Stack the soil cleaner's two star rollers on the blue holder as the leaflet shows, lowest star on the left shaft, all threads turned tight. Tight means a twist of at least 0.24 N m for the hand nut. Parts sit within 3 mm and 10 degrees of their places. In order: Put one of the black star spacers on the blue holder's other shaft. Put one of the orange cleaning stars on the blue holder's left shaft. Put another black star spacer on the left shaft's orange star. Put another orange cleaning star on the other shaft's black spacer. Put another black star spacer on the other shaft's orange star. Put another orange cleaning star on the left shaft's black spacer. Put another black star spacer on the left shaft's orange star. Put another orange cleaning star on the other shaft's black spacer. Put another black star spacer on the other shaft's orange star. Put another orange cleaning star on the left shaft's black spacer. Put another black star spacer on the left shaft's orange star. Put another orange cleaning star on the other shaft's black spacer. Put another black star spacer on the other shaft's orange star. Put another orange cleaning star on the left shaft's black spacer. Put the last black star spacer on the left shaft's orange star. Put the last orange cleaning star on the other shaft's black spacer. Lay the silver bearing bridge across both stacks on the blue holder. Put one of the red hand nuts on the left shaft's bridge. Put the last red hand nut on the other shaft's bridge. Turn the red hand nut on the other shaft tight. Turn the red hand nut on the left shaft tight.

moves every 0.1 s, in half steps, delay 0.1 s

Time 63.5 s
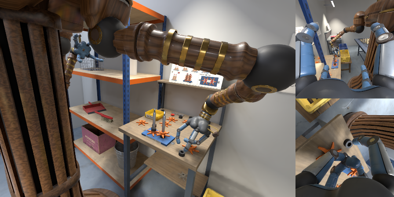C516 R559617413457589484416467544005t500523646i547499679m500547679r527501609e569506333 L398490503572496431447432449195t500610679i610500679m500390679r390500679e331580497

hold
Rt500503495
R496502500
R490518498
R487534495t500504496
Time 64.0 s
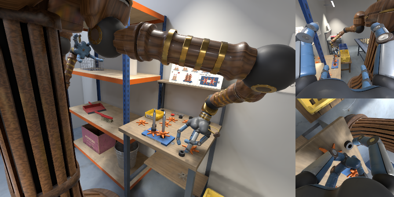C516 R558619412458589484416468544005t500522646i547500679m500547679r528501608e569507333 L398490503573496431447432449195t500610679i610500679m500390679r390500679e331580497

R489538496t500504497
R496530497t500504496e503514514
R499516498t500503496e504506512
Rt500502496
hold
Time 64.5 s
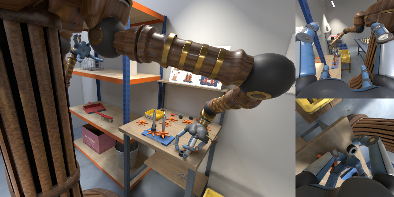C516 R557625412457589484416468544005t500523646i547500679m500547679r527501609e569511335 L398490503573496431447432449195t500610679i610500679m500390679r390500679e331580498

Rt500503495
Rt500504494i496500501m500496501
Rt500504495
Rt500504496i496501501m500496501
Rt500503496i495501500m500496500
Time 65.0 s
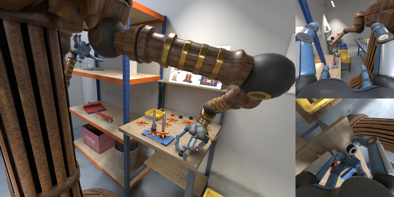C516 R557625412457589484416468544002t500522646i543500680m500544680r527501608e569511334 L398490503573496431447432449195t500610679i610500679m500390679r390500679e331580498

Ri495500500m500495500
Ri494500500m500495500
Rt500503495i494500499m500494500
Ri494500499m500494499
Rm500494499
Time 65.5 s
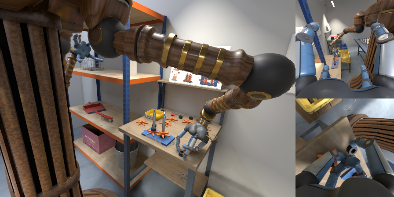C516 R557625412458589484416468544000t500523645i535500679m500536680r527501609e569511334 L398490503572496431447432449195t500610679i610500679m500390679r390500679e331580498

hold
Ri497500499m500496499
Rt500504496i496500499m501495499
Rt500504497i495501499m501495499
R498496501t500504496i495502499m502495499
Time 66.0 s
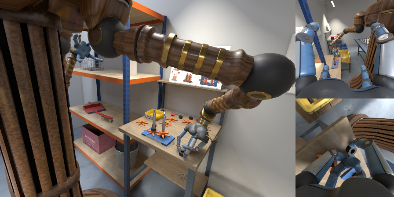C516 R557625412457589484416468544000t500523646i533499679m499532679r527501609e569511334 L398490503572496431447432449195t500610679i610500679m500390679r390500679e331580498

R496484502i495503498m502495498
R494466505500502500500t500502496i495504498m503496498
R487448515500508500500
R480436528500514500500
R476424537500518500500e506462499
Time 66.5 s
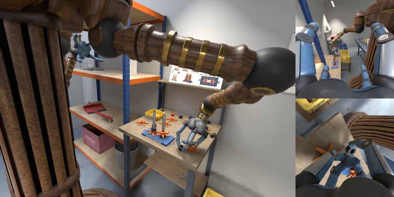C516 R555615416457589487419468549000t500522646i532499679m499532679r527501609e569506333 L398490503572496431447432449195t500610679i610500679m500390679r390500679e331580498

R471416541498522501500e508456503
R470412544500522500500e506460504
R469414546501522502500e504466500
R468414545502522504500e504470503
R468414545501522502500e504468503
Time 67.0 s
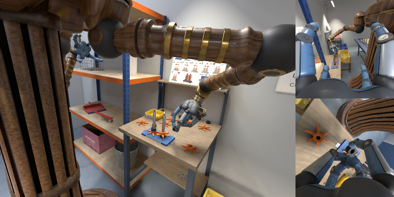C516 R548594427456590495429469563000t500522646i532499679m499532679r527501609e570496333 L398490503572496431447432449195t500610679i610500679m500390679r390500679e330580498

R467416545501522502500e505464511
R466420548501522502500e507464514
R462438550501522502500e507474519
R461458548501518502500e509486522
R469484537501514502500e508500521
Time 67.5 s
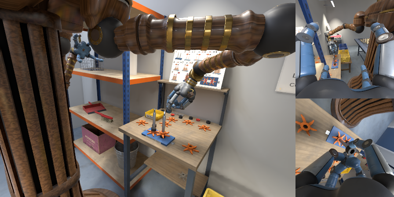C516 R537573442456590505444469577000t500522647i532499679m499532679r527501609e572485337 L398490503573496431447432449195t500610679i610500679m500390679r390500679e330580498

R481504525501510502500e506512517
R489508510e504510507
R496502502e502502504
hold
hold
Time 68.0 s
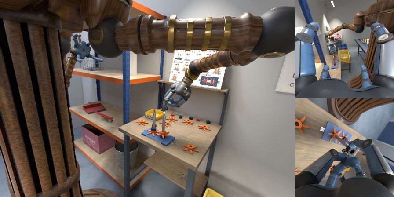C516 R535574445455589507448468579000t500522646i532499679m499532679r527501609e573486340 L398490503572496431447433449195t500610679i610500679m500390679r390500679e331580497

R497518499504500503500
R496538500
R497548499502502504500
R499548498e501528506
R499554498
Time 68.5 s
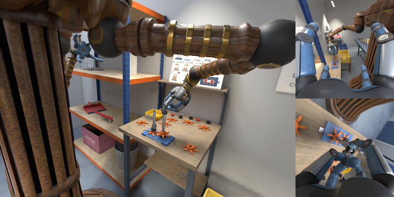C516 R534584446453588508450465579000t500522647i532499679m499532679r527501609e573494339 L398490503573496431447432449195t500610679i610500679m500390679r390500679e331580498

R497560499
R497572499
R499580498e499544516
R500578500e500538518
R497568499
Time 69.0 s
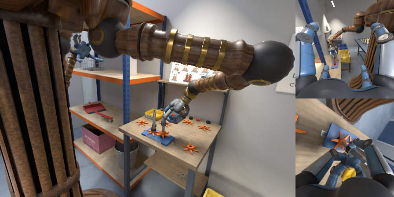C516 R534602446453588508449465579000t500522646i532499679m499532679r527501609e572503341 L398490503573496431447432449195t500610679i610500679m500390679r390500679e330580498

R497552499
R497536499
R497516499
R497504499
hold
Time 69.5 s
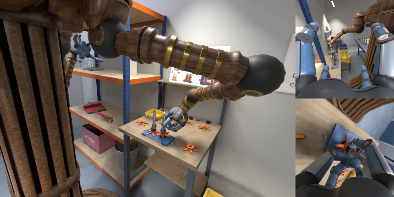C516 R534613446453588508449465579000t500522647i531499679m499531679r527501609e572511343 L398490503572496431447432449195t500610679i610500679m500390679r390500679e330580498

hold
Rt500504495i504500500m500504500
Rt500503495
Ri504500499m500504499
Rt500503495i504501499m500504499
R499498498i504501499m501504499
Rt500504495i506501500m501506500
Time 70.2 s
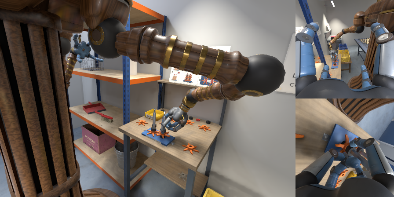C516 R534613446453588509449466579000t500522645i536499678m499536678r527501609e572511343 L398490503572496431447432449195t500610679i610500679m500390679r390500679e330580498

Rt500504496i507500501m501507501
Rt500504496i507500501m500507501
Rt500504497i506500501m500506501
Rt500504496
Rt500503495
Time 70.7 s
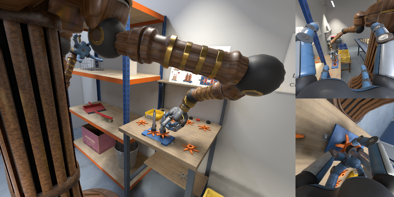C516 R534613446453588509449466579002t500523647i545500679m500545678r527501609e572511343 L398490503573496431447432449195t500610679i610500679m500390679r390500679e330580498

Rt500502496
R502496499
R511480499500498500500t500503495
R525466501
R546470517499496498500e511480526
R560482540499494498500t500504496e515488548
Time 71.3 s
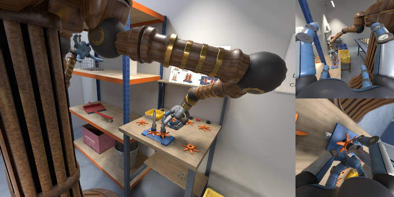C516 R538608446453588508448466579004t500522646i547500679m500547679r528501608e573508345 L398490503572496431447433449195t500610679i610500679m500390679r390500679e331580498

R542496568500494500500t500504496e516506579
R512508588t500504495e515516593
R478512591t500503496e510518598
R452514584t500502496
R436514574501502497500
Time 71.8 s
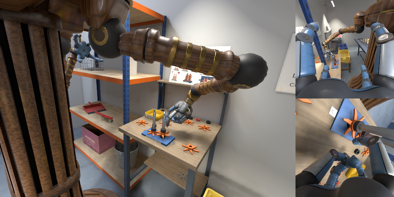C516 R543609467453588505446466577004t500523646i547500679m500547679r527501609e576511367 L398490503572496431447432449195t500610679i610500679m500390679r390500679e331580498

R426514567500504496500t500503495e499514574
R422512563t500504494e496512573
R421512561502502499500t500504495e492516571
R420514559500504500500t500504496e490516570
R420514555500504500500t500503496e486518571
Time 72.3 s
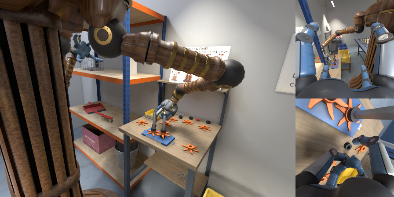C516 R524613484455589506447468578004t500522646i547500679m500547679r528501608e574514383 L398490503572496431447432449195t500610679i610500679m500390679r390500679e330580498

R422512550502504499500t500504495e484518563
R427512542502504499500t500503495e484518557
R440510532502504499500e486514545
R457506521502504499500e489510532
R478502509t500503495
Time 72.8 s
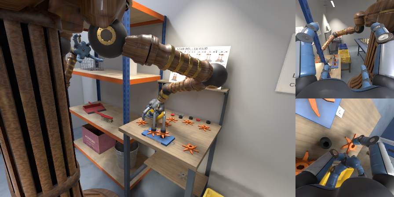C516 R503617498456589507449468580004t500523645i547500679m500547679r527501609e570518402 L397490503572496431447432449195t500610679i610500679m500390679r390500679e330580498

R493500499
hold
R501498497t500504496
Rt500504497
Rt500504495
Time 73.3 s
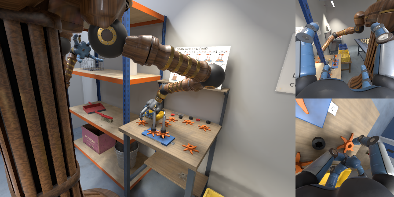C516 R501617499456589508450468580004t500523646i547500679m500547679r527501609e570519402 L398490503572496431447433449195t500610679i610500679m500390679r390500679e331580497

Rt500503496
R503500496t500502496
hold
Rt500503495
Rt500504494
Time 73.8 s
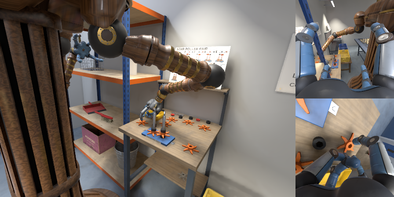C516 R502617499456589508450468580004t500522646i547500679m500547679r528501609e570519402 L398490503573496431447432449195t500610679i610500679m500390679r390500679e331580497

R499498498t500504495
R496508497t500504496
R492526497t500503496
R490534498t500504495
R495530498t500503495
R499520498500500500500
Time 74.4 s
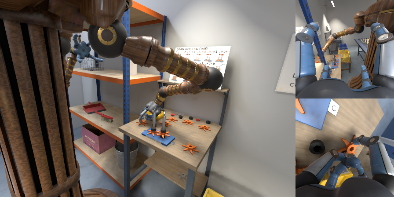C516 R500623499455589508450468580004t500523646i547500679m500547679r527501609e569522403 L398490503573496431447432449195t500610679i610500679m500390679r390500679e331580498

R499510498
Rt500503495
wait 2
Rt500504496i496500501m500496501
R501498497t500504497
Rt500504496i496500501m500496501
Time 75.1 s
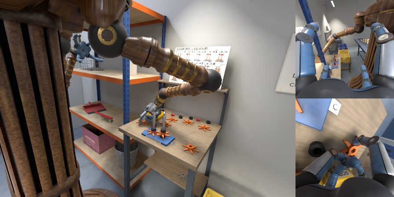C516 R500625499455589507450468580004t500522646i546500679m500546679r527501608e568524403 L397490503572496431447432449195t500610679i610500679m500390679r390500679e331580498

Ri495500500m500495500
Rt500502496i495501500m500494499
Ri495501500m500494499
Rt500503495i495501500m501494499
Ri493501499m502494499
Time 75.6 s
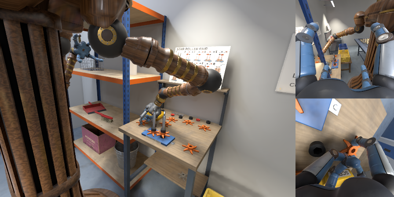C516 R500625499455589507450468580000t500522646i541500680m499539679r527501609e568524403 L397490503572496431447433449195t500610679i610500679m500390679r390500679e331580498

Ri492500498m503494499
Rt500504496i490500497m504494499
Rm505493498
Ri490501497m506492497
R501498497
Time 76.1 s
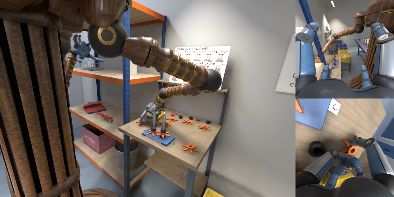C516 R500625499455589507450468580000t500523646i539499680m499537680r527501609e568524403 L397490503572495431447433449195t500610679i610500679m500390679r390500679e331580498

R502486495500498500500e504488503
R504468494500492500500e508474503
R510452488502478499500
R518444482500464500500
R523438478500454500500
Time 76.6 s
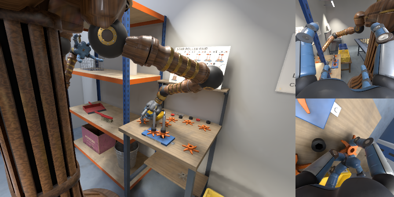C516 R502617497455589503441468574000t500523647i536496680m500536680r527501609e570518404 L398490503572495431447432449195t500610679i610500679m500390679r390500679e331580498

R523434478500448500500e503460525
R522434476498446501500e502454530
R522432476498446501500e499454534
R519432475498446501500e498454532
R515432472498446501500
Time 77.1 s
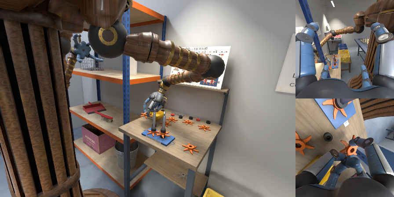C516 R508601491458589483415468542000t500523646i536496680m500536680r527501609e571508408 L398490503572495431447432449195t500610679i610500679m500390679r390500679e330580498

R515432471497446499500
R515432471497446499500
R514434469497446499500e494454525
R511436463499446498500e497448517
R508442454500446500500e498456510
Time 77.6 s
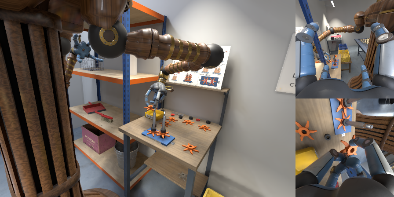C516 R513581482474589463406468491000t500523647i536496680m500536680r528501608e570492414 L398490503572495431447432449195t500610679i610500679m500390679r390500679e331580497

R505452446498448501500e501464502
R503466443497452499500e501472497
R500484442497458499500e502482495
R499498453498470501500
R500510469500482500500
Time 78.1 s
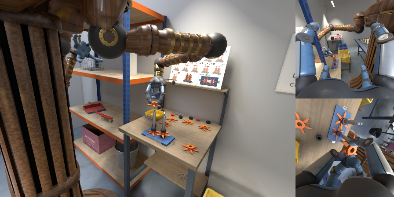C516 R514572468493589455419469451000t500523646i536496680m500536680r527501609e571485411 L397490503572495431447433449195t500610679i610500679m500390679r390500679e331580498

R500510482498492501500
hold
hold
hold
R502504495498506496500
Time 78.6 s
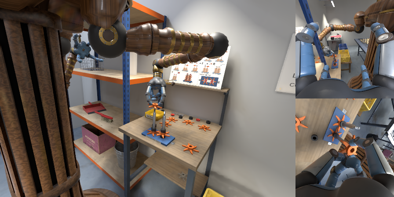C516 R515573466495589455422468447000t500523647i536496680m500536680r528501608e572486411 L398490504572495431447432449195t500610679i610500679m500390679r390500679e331580498

R504508494498514492500
R504518494498516492500
R504528494497514495500
R502540495498508496500e497516508
R501546497
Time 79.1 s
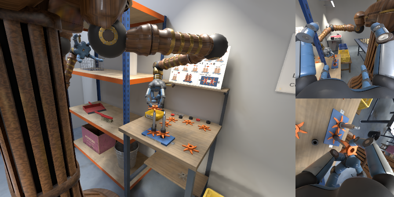C516 R515579465494588453415471457000t500523646i536496680m500536680r527501609e571489412 L397490503573496431447432449195t500610679i610500679m500390679r390500679e330580498

R499552498
R499560498
R498574496e495544507
R501580497e493546508
R501576497e491546509
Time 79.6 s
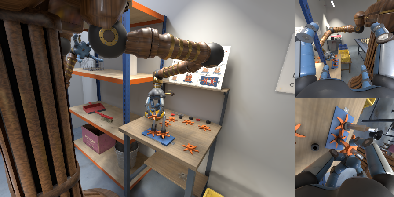C516 R515596465494588453414471457000t500523647i536496680m500536679r527501609e570500414 L397490503573496431447432449195t500610679i610500679m500390679r390500679e330580498

R498568496e491540509
R499552498e494528505
R499536498
R501516497
R500504496
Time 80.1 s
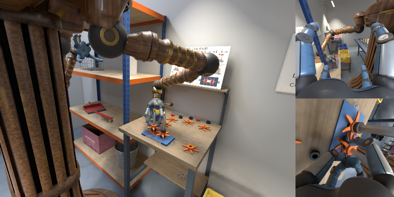C516 R515611465494588453414471457000t500523647i536496680m500536679r527501609e568507416 L397490503573496431447432449195t500610679i610500679m500390679r390500679e330580498

hold
hold
Rt500503496i504500499m500504499
Rt500503495
Ri504500499m500504499
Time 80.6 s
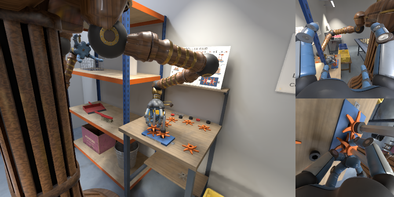C516 R515612465495588453414472457000t500523647i538495679m500538679r527501609e568507416 L397490503572495431447432449195t500610679i610500679m500390679r390500679e330580498

Ri505500500m500505500
Ri506502501m500506501
Rt500503495i506503500m500506500
Ri505503500m500504500
Ri503502500
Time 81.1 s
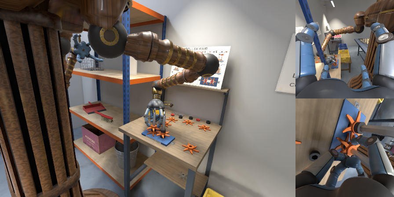C516 R515612464495588453414472457003t500523646i544497679m500545679r527501609e568507415 L397490503572496431447433449195t500610679i610500679m500390679r390500679e330580498

Ri501502500
Rt500504496
Rt500504495
Rt500503495
R502496499t500502496
R506480508500506500500t500503495
R512466519500514500500
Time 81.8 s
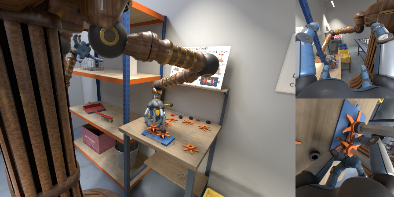C516 R515611465494588453414472457005t500523645i547500679m500547679r527501609e568507415 L397490503572495431447432449195t500610679i610500679m500390679r390500679e330580498

R520470532501530502500
R527484542501544502500e504502489
R527498542501548502500t500504496
R524506535504550503500t500504496
R519512529504550503500
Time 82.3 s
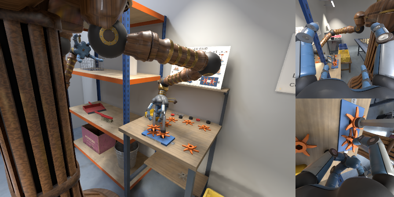C516 R521606476478588458405471489004t500523646i547500679m500547679r527501609e570508411 L398490503573496431447432449195t500610679i610500679m500390679r390500679e331580498

R517512525504550503500t500503496e506522471
R514514524505550502500t500502496e506518468
R513514522505550502500e506524462
R510518520504550500500t500503495e505526460
R506522517504550500500t500504494e504526458
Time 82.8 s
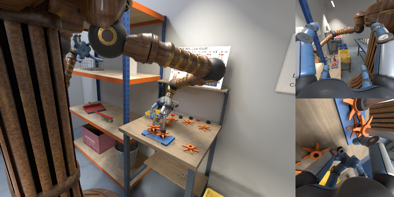C516 R524610484460589477411469534005t500522646i547500679m500547679r527501609e571514402 L397490503573496431447433449195t500610679i610500679m500390679r390500679e330580498

R505524511504548500500t500504495e504524458
R504522509504544500500t500504496e503522461
R501516506503536501500t500503496
R500512504502526499500
R499506503502514499500
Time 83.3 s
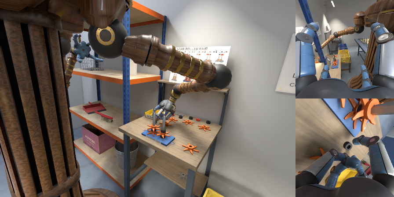C516 R525616488455589495430468564004t500523646i547500679m500547679r527501609e572519394 L398490503573496431447432449195t500610679i610500679m500390679r390500679e330580498

Rt500503495
hold
hold
R494518496
R489538496
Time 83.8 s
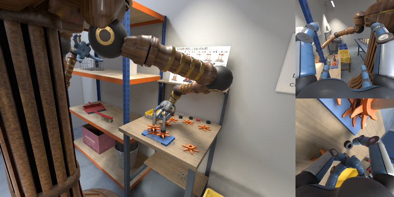C516 R525617489455589498434468568005t500523645i547500679m500547679r528501608e572520392 L398490503572496431447432449195t500610679i610500679m500390679r390500679e330580498

R492540497t500504496
R496530497t500504496e494514510
R498516496t500504497
Rt500504495
Rt500503496
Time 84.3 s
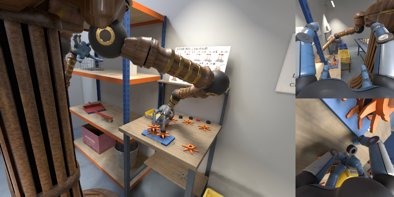C516 R523625488455589498434468568004t500523646i547500679m500547679r527501609e570524393 L398490503572496431447432449195t500610679i610500679m500390679r390500679e330580498

Rt500502496
Ri496500501m500496501
Rt500503495
Ri496500501m500496501
Ri495500501m500496501
Ri495500500m500495500
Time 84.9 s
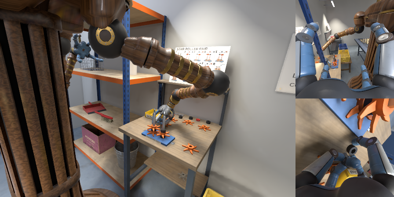C516 R524625488455589498434468568001t500522646i542500680m500543680r528501608e570524393 L398490503572496431447432449195t500610679i610500679m500390679r390500679e330580498

Rt500504496i494500499m500494499
Rt500504495i493500499m500493499
Rt500503495i493500499m500494499
Rt500502496m500495499
Rt500503496i496500499m501495499
